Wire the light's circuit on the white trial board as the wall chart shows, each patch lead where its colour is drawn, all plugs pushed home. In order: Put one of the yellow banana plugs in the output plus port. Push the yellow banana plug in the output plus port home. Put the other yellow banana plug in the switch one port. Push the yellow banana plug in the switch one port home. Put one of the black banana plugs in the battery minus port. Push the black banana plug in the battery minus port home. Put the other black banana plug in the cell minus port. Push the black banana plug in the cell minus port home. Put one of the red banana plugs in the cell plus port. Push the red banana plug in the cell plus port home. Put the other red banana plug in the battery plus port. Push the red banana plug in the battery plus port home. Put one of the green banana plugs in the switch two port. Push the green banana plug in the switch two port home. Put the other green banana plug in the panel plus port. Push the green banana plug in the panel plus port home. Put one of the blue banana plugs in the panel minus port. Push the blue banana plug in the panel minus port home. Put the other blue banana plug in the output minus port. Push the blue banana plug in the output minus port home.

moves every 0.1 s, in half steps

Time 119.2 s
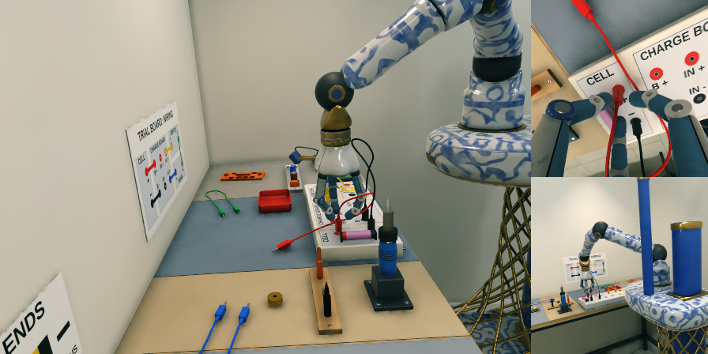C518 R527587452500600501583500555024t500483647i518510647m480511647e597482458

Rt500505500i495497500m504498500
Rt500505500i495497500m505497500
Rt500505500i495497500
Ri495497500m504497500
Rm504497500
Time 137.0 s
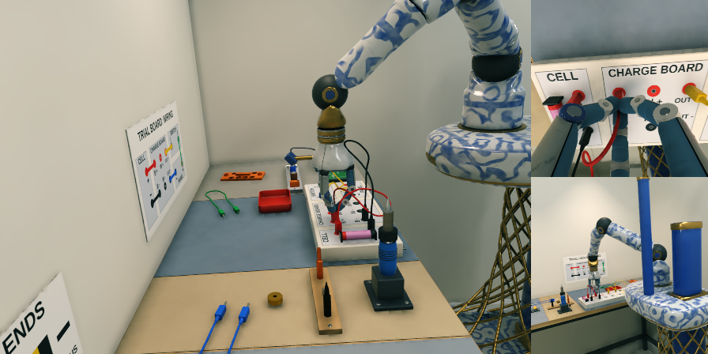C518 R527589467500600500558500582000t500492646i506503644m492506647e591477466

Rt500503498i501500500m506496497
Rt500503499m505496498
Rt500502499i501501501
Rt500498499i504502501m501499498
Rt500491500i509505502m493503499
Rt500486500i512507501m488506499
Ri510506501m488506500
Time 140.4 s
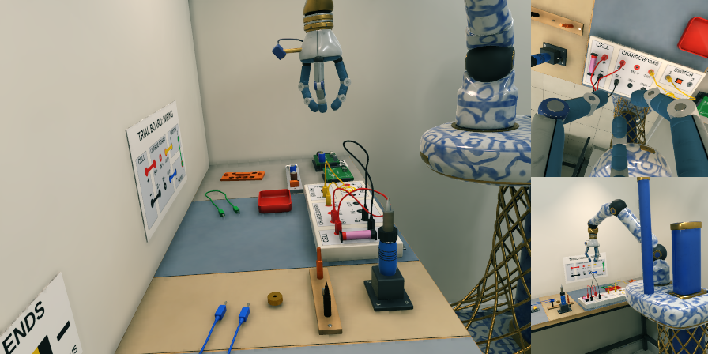C518 R522532471502600491525508597031t500476646i520512646m480512646e600453486

B537472500
B540470500
B540469500
B538470500
B534474500
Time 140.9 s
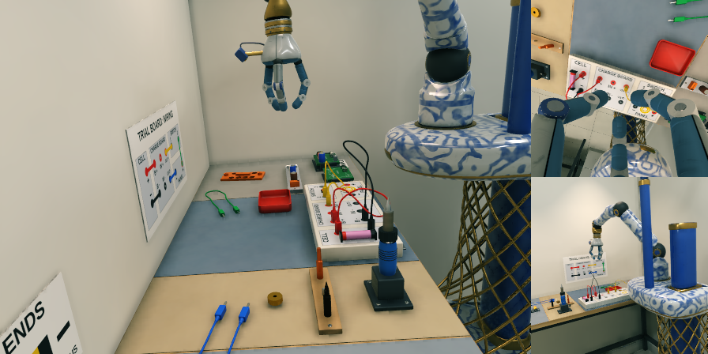C518 R502533487502600491525508597031t500476646i520512646m480512646e580453502

B528479500
B520485500
B510492500
hold
hold
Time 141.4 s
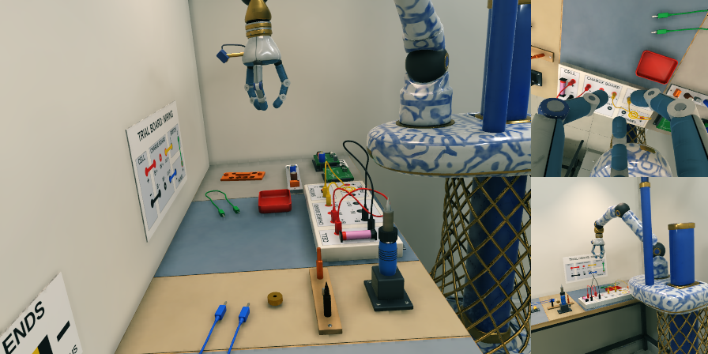C518 R493533494502600491525508597031t500476646i520512646m480512646e571453509

hold
hold
hold
hold
R489518512492474501500
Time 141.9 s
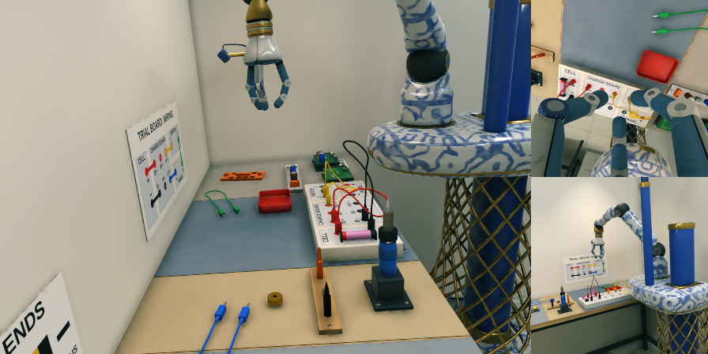C518 R494533494502600491525508597031t500476646i520512646m480512646e571453509

R477536523486448502500
R469548530481434506500
R470550528477428508500
R470548528475424512500
R469546530474424513500
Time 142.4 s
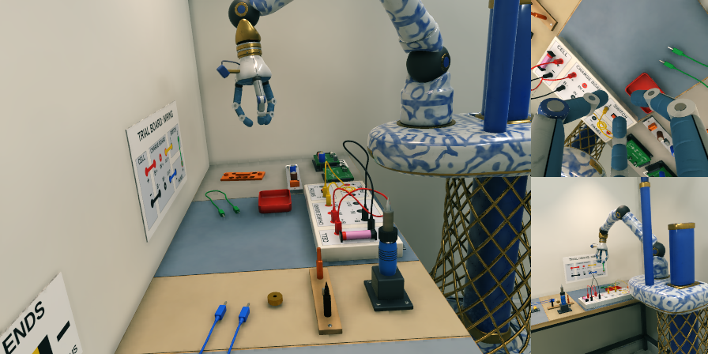C518 R487544500506597476468524592031t500476646i520512646m480512646e560456517

R470548528474424516500
R472546526473426520500
R473546528472426522500
R473546528471428524500e449536540
R472548526470430528500
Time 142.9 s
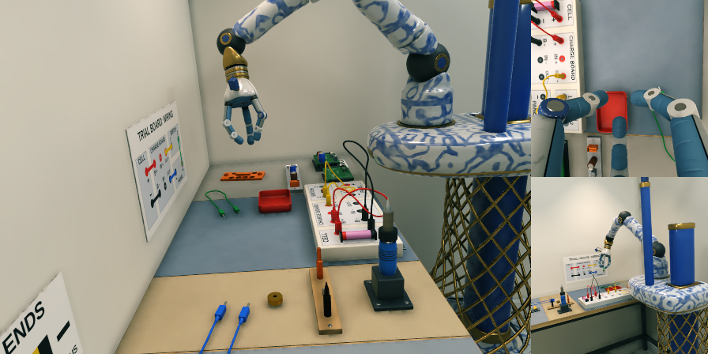C518 R480556506512591459415530544031t500476646i520512646m480512646e546464528

R473550525469430530500
R474552526470432532500
R475554524469434534500
R477558523469436537500
R477562523468436539500
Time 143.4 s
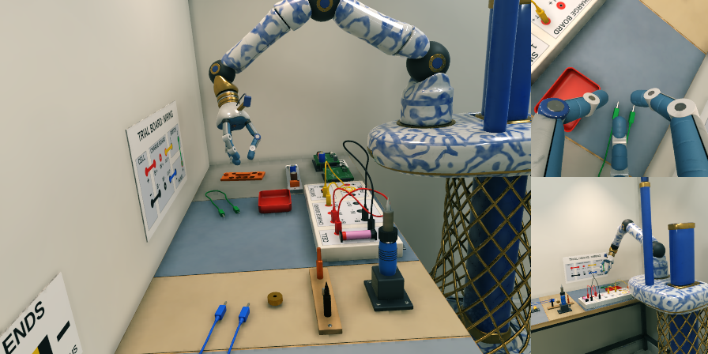C518 R473570512516581444402506480031t500476646i520512646m480512646e533478541

R477568523466438542500
R479574522467444540500
R484582516473456535500
R489586509480468528500
R494576505488484516500
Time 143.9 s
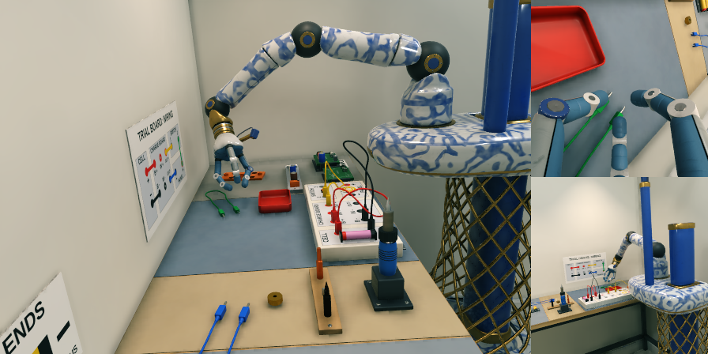C518 R468590516520571433425468443031t500476646i520512646m480512646e524501553

R498558503
R500532500
R500510500502500501500
hold
hold
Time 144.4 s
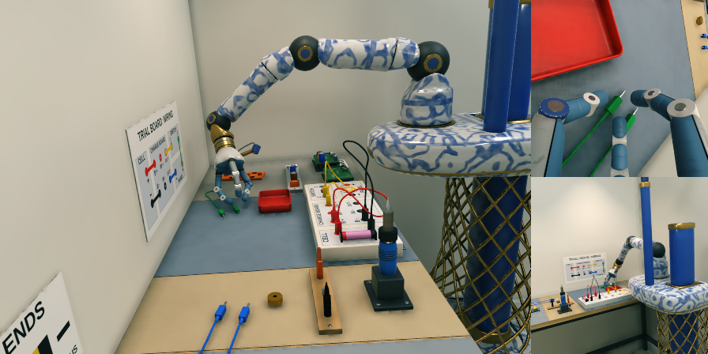C518 R468598516520571432427464442031t500476646i520512646m480512646e523508554

R500500500t500503500i498499500m502499500
R500502497t500503499i496498499m503498499
R496504495500502500500t500511495i486492493m514492493
R494506491499502502500t500501500i499500500m501500500
R494506491500502503500t500507497i492495496m508495496
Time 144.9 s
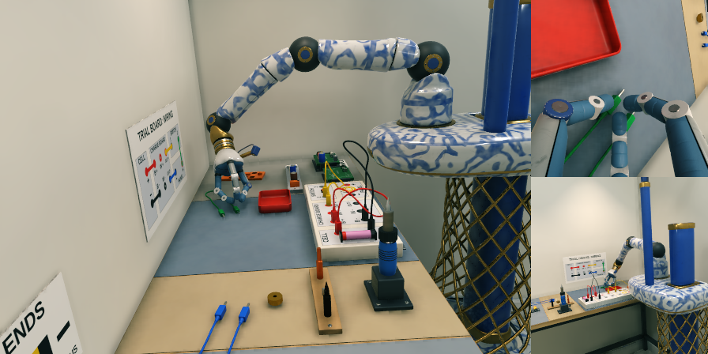C518 R467599515519571432427464443016t500483644i513508644m487508644e523509554

R496506492500502503500t500496503i506503504m495503504e500500490
R496506495t500502499i497498499m503498499e500504490
R496508495t500495502i505503503m495503503
R498508499
R500510500t500497502
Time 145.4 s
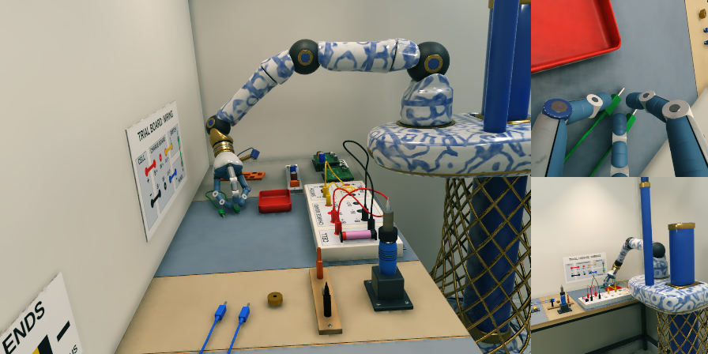C518 R466601514518571432427463443022t500480646i516509646m484509646e522510552

R502510501
R500512500
R500510500
R500510500
R500500500
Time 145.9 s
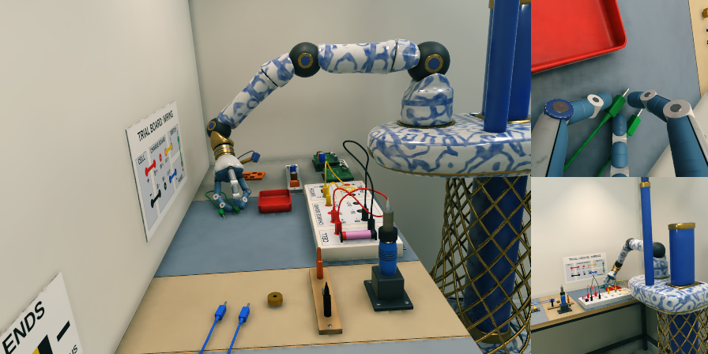C518 R466603514518571432426463443022t500482646i517510646m483510646e522512553

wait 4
Rt500499500
hold
Rt500498500
Rt500498501
hold
hold
Rt500502500m509495500
Rt500513500
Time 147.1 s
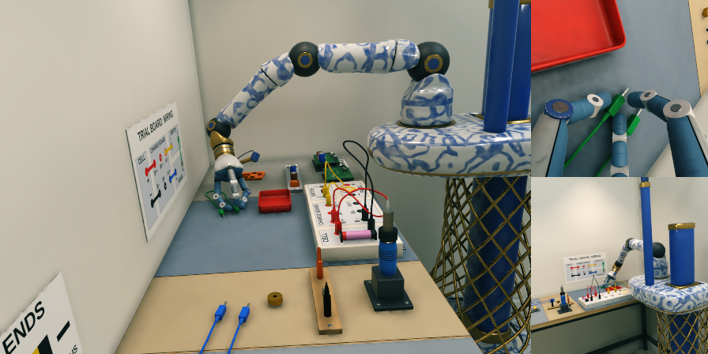C518 R466603514518571432426463443020t500481646i517510646m486508647e522512553

R500502500t500513501
hold
Rm506494498
Rt500505498m509489496
Rm511485494
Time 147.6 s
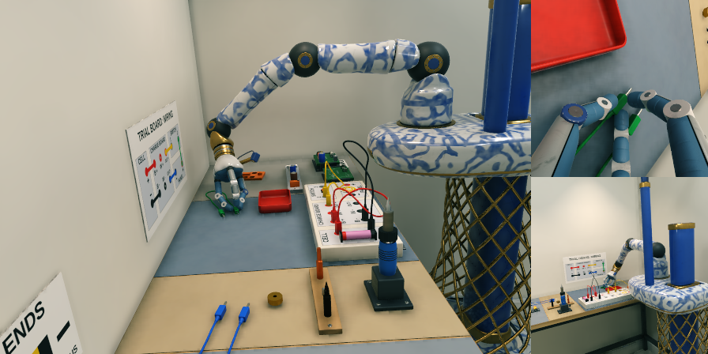C518 R466603514518571432426463443014t500489649i517510646m489509649e522512553

hold
hold
R497480518t500507497m508487494
R492456539502500504500
R488434558511498520500
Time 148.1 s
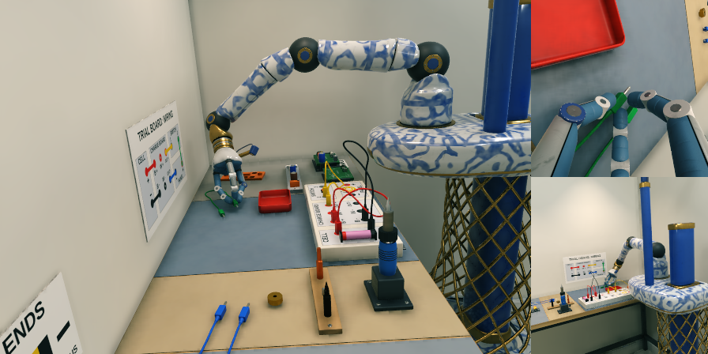C518 R465597519516572433427462443014t500487650i517510646m490507649e523509554

R488426565522494538500
R488422565532490552500
R490426559540486555500
R492434553543486553500
R492442546544486548500
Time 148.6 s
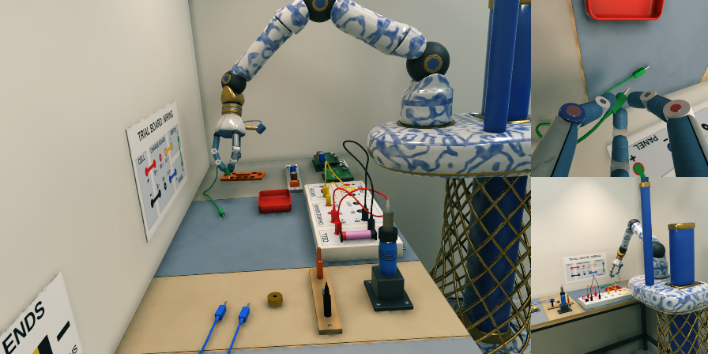C518 R461579536483590459454456423014t500487650i517510646m490507649e534476554

R494452540540486541500
R494462530532488530500
R496478517520494517500
hold
R500500500
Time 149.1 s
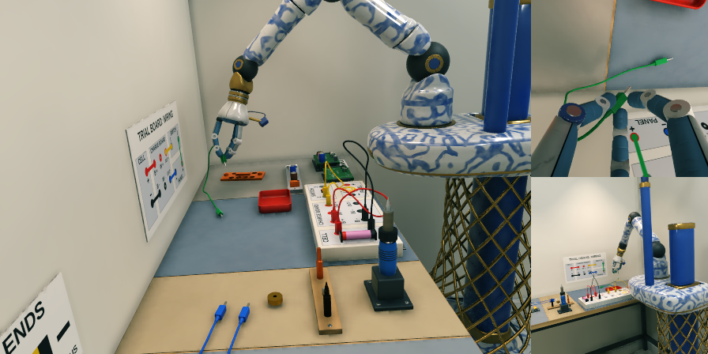C518 R460573542469592475467465413014t500487650i517510646m490507649e543465550

hold
hold
B495500500
B483500500
B467500500
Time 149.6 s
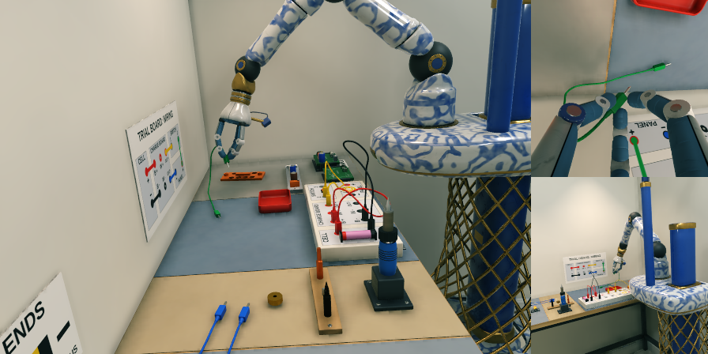C518 R464573542469592475466465413014t500487650i517510646m490507649e545465550

B454500500
B446500500
B445500500
B451500500
B463500500
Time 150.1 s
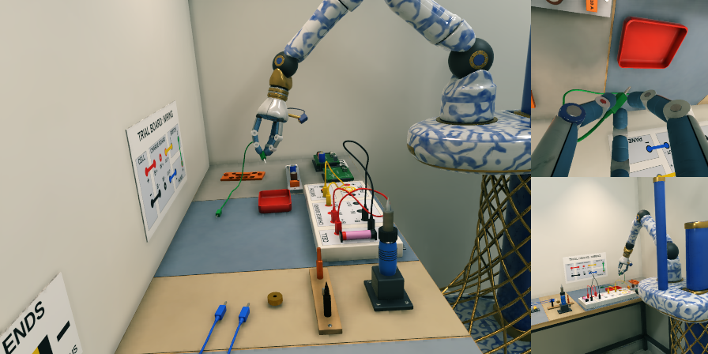C518 R491572541469592475467465413014t500487650i517510646m490507649e571465549

B479500500
R497502500500500500500
hold
hold
hold
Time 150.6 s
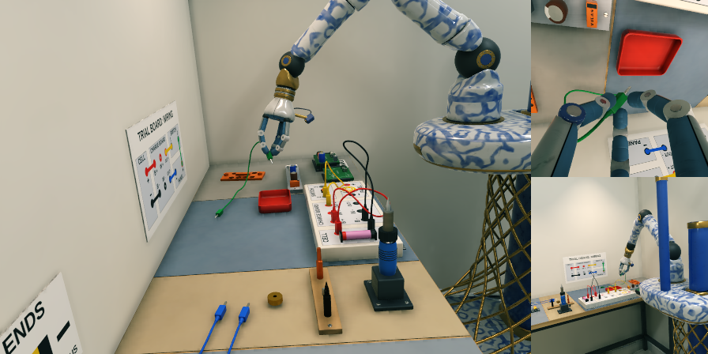C518 R494573541469592475467465413014t500487650i517510646m490507649e577465549

hold
hold
R521502491515496510500
R543504481530492524500
R562504471544488531500
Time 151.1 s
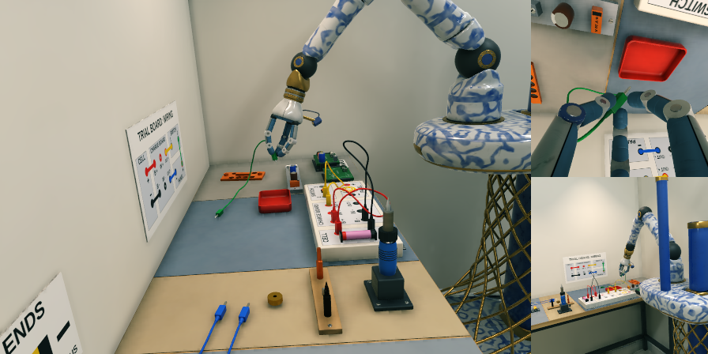C518 R499573539460590486473474407014t500487650i517510646m490507649e581460546

R572506468551486531500
R579510465555486529500
R583512463555488526500
R585516460554490524500e560518332
R585522462554494521500e562540333
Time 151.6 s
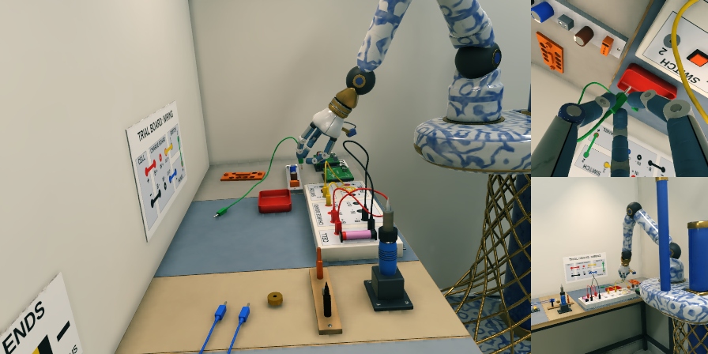C518 R519576530439577520487515402014t500487650i517510646m490507649e594456516

R575532470543496516500e549550361
R562540475527498510500e533552398
R542542483514500505500e509544438
R524538490
R511524495
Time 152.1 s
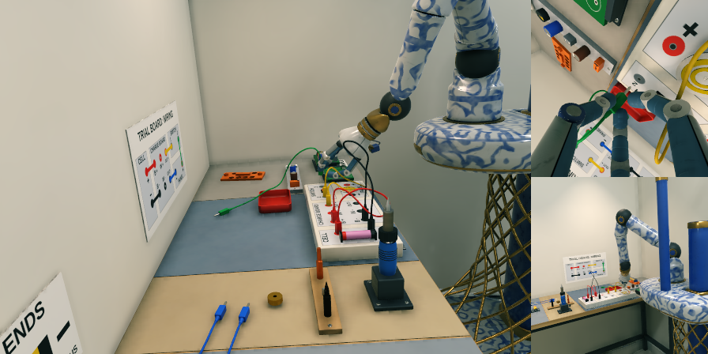C518 R531585526434568532486531406014t500487650i517510646m490507649e600466494

hold
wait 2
R500500500
R503502500
R506506499500500503500
R507508497499500504500
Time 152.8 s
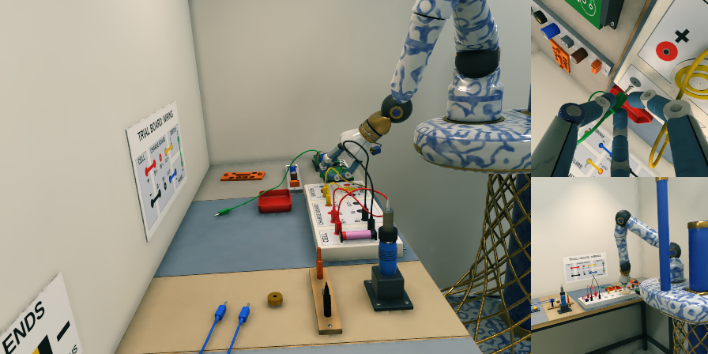C518 R532586526433567532486531406014t500487650i517510646m490507649e600468493

R507508497
R503508500499500502500
R499508502
R494508501
R494506501
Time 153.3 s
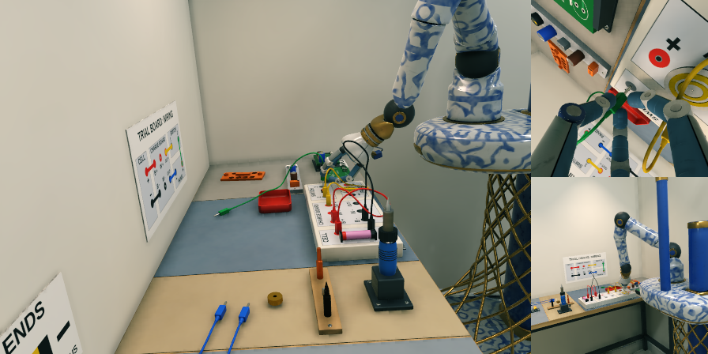C518 R532589526432566532486530406014t500487650i517510646m490507649e598470492

R496506499
R497506500
R500506500499500494500
R500506500495500487500
R500504500491500479500
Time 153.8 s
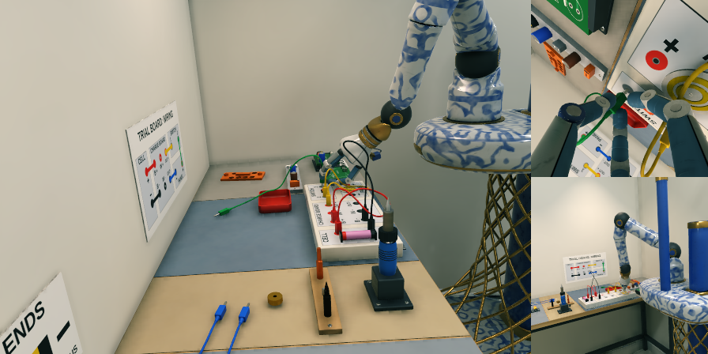C518 R532590525435570531487529405014t500487650i517510646m490507649e597470493

R499504502488500472500
R497504500488500472500
R497504500488500475500
R499502502493500485500
R500502503497500493500
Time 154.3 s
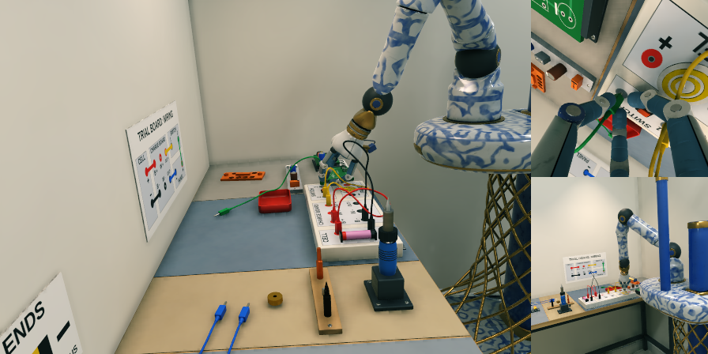C518 R532591526451584524492523403014t500486650i517510646m489506649e595465500

hold
hold
R497500500494500488500t500501496i494497500m500500497
R497498500488500475500t500496496i499499500m494503497
R495496504483500466500t500491495i503502500m490506496
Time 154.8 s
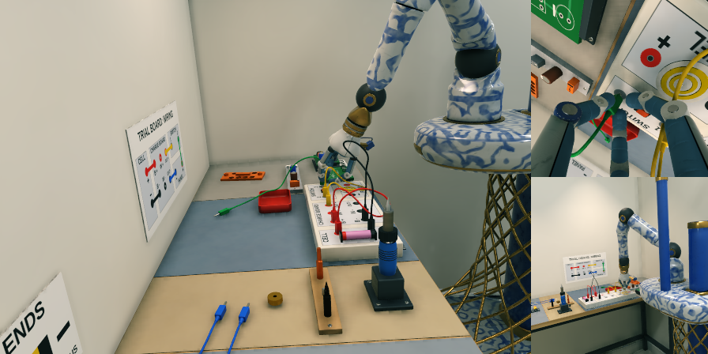C518 R531591526459589520494520402015t500485648i514508647m488507647e594464502

R493492503481500462500t500491496m490506497
R488488506480500459500t500494499m494503500e473508525
R487486508480500459500t500499501m499501501e464516523
R484484508481500462500t500501502m501499502
R486484510485500470500
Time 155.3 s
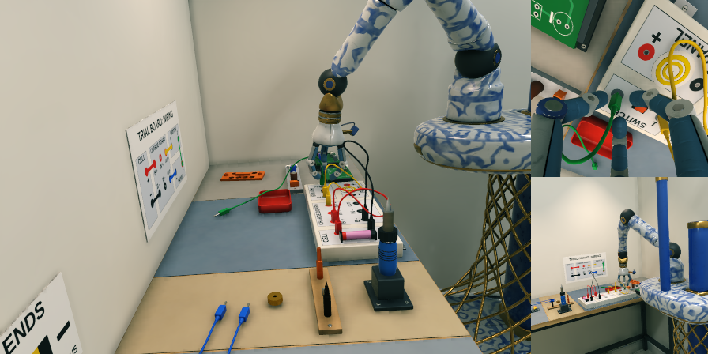C518 R529589526492600504498504400029t500477646i519511647m480512646e587466509

R490488507491500481500t500501501
R492490504
hold
hold
hold
R500500497t500505500i496497500m505498500
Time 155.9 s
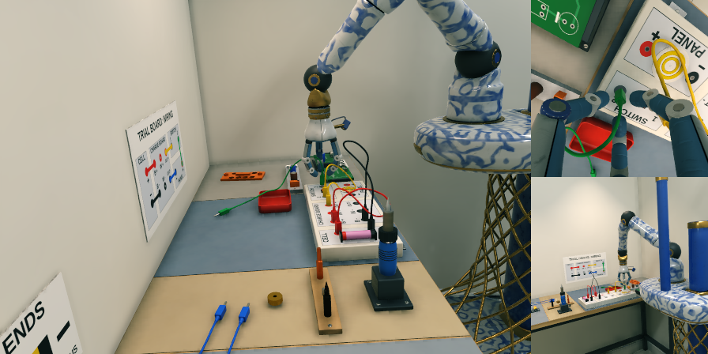C518 R528587527500600500498500400028t500478647i519511647m481511647e584467511

R500502497
Rt500505500i496497500m505497500
R501500498t500505500i495498500m505497500
Rt500505500i495498500m505497500
Rt500505500i495498500m505497500
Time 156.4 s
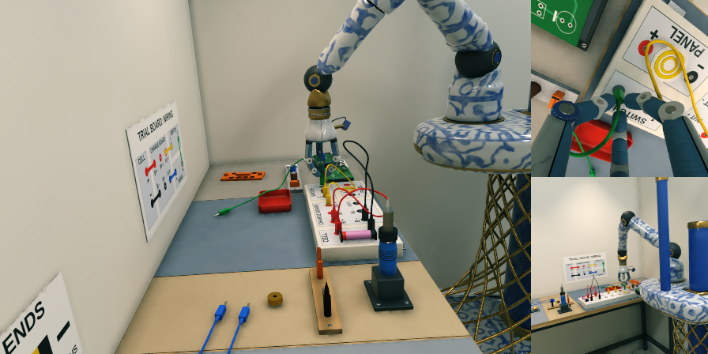C518 R528587527500600500498500400012t500487647i512507647m488507647e584467511

Rt500505500i495497500m504497500
Rt500507497i491495495m509495495
R500506500t500502500i498499500m502499500
R500512500
R502516501t500501500i498499499m501500500
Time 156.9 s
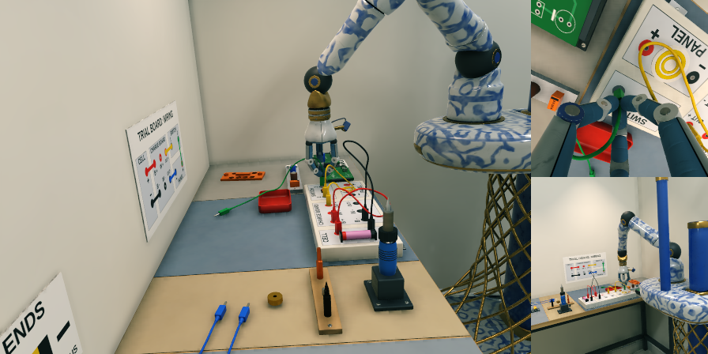C518 R528588527500600500498500400002t500490647i509505647m493504645e583468511

R502520501t500506497i493495496m506497497
R502520501t500507496i490494494m508495495
R502520501t500503499i495497498m504498499
R502522501t500505498i492495496m507496497
R503520500t500507497i490494494m509495496
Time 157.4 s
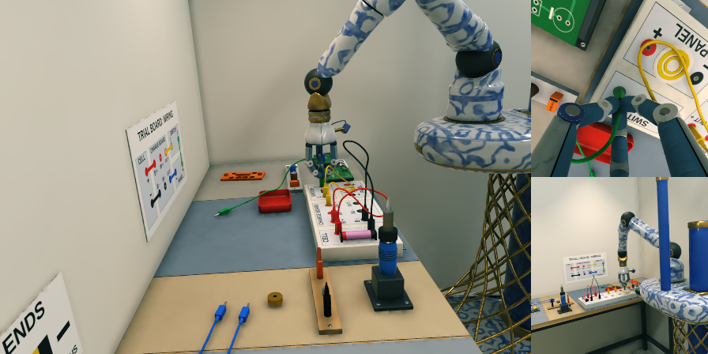C518 R528589527499600500498500400000t500492646i508505646m494504644e582468512

R503512500t500508496i489493493m510494495
R503502500i489494494
hold
hold
R500500500500500500500t500507497i491495495m508496496
hold
hold
hold
R500500500i490495494
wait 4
Rt500504497i493496495m506497497
Rt500496499i501501498m497502499
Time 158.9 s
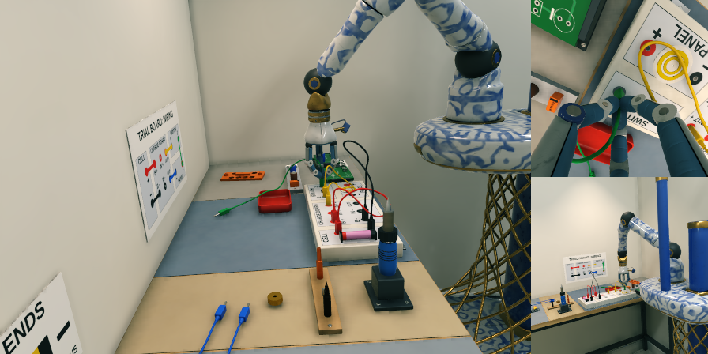C518 R528589527500600500498500400000t500492646i507504646m494503645e583468512

Rt500487500i510506500m489507501
Rt500486501i513507501m486509502
Rt500488502i512507502
Rt500495501i507504501
hold
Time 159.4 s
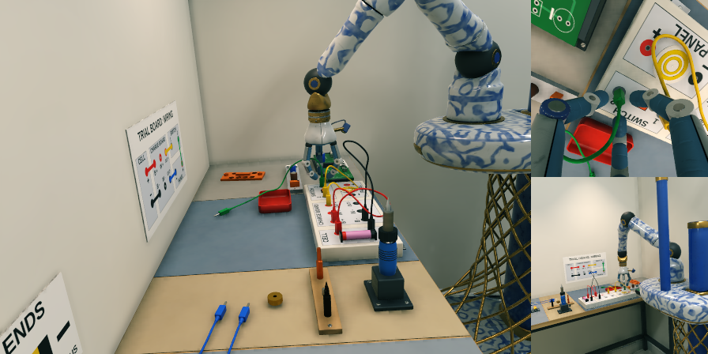C518 R528589527500600500498500400030t500477647i520511647m480512646e583468512

Rm499500500
hold
hold
R500482500
R500456500i499500500
R494428498499504502500
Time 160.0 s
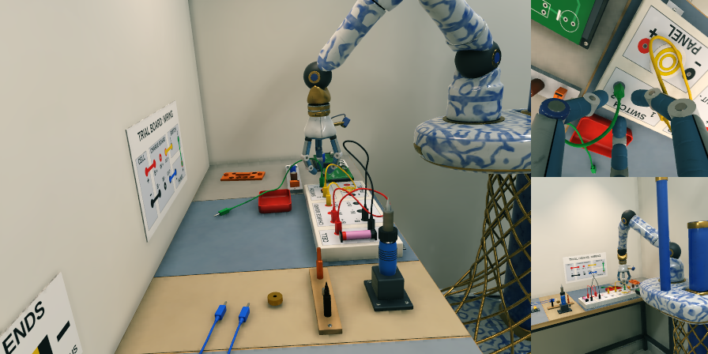C518 R527583527500600500498500400031t500477647i521512647m480512646e585466512

R482406497498512503500
R464406492494530508500e532472503
R443424487488548514500e517488497
R429452482484560516500
R422476482481566516500
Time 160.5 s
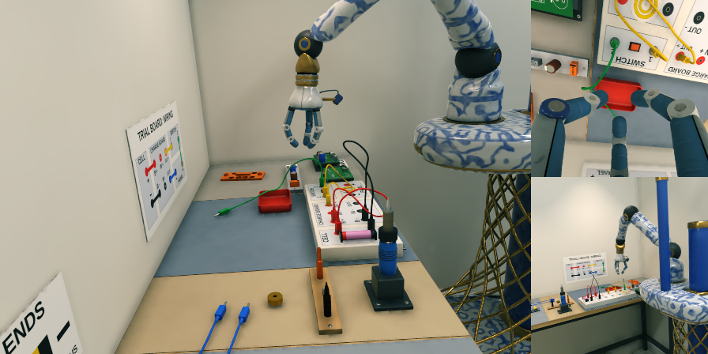C518 R514564523488599493462489408031t500477647i520512647m480512646e591460513

R422494482478568517500
R425506481476568517500
R428514481471566516500
R429518482468566514500e471528499
R430520485466566513500
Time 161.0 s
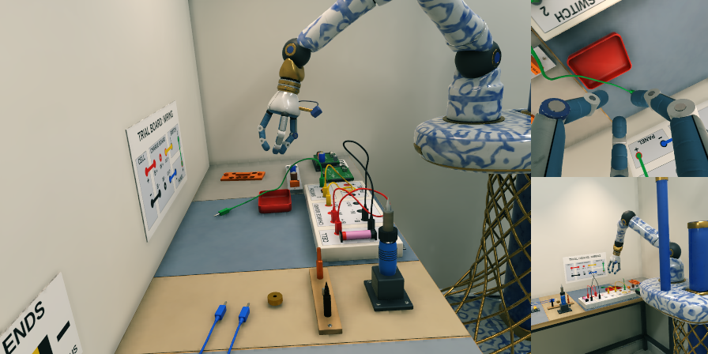C518 R495566518469593483420464451031t500477647i520512647m480512646e584467512

R430522485465564512500
R433524484460562511500
R431526483457562509500
R431532483455560508500
R431540483454556506500e461548517
